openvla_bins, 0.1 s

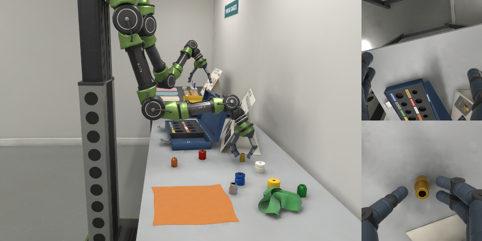R 281 152 1450, -1 97 24, -86 -13 49, 38, tips 0 -28 145, 12 27 146, -12 27 146. L 132 -272 2192, -1 97 24, 96 8 -25, 126, tips 0 75 145, 12 -74 147, -12 -74 147. Base. Camera 1351, 1 -97 -24

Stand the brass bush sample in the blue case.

128 128 128 128 128 128 61 128 130 128 128 126 128 128 126 128 128 128 128 128 128 128 255 128 128 128 128 128 128 128 128 128 128 128 128
